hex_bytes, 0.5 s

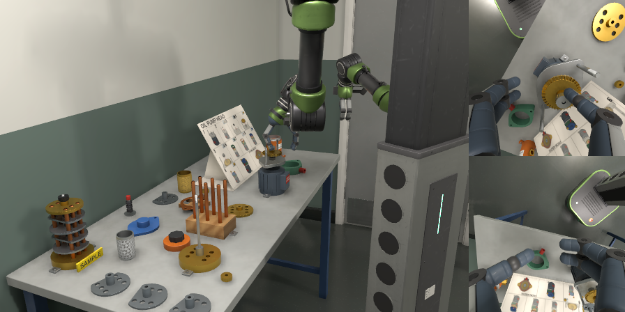R 432 392 1687, -1 100 0, -10 0 -100, 34, tips 0 -26 129, 12 25 130, -12 25 131. L 161 458 1543, 0 100 -1, -100 0 -10, 67, tips 0 35 145, 12 -49 147, -12 -49 147. Base. Camera 646, -1 30 95, 100 3 0

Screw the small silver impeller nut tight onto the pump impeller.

7F27CD81A7F5806800BAB8008008008008008008008008007C980F80E80280A8005838007D280A8008008008008008008247F87FC
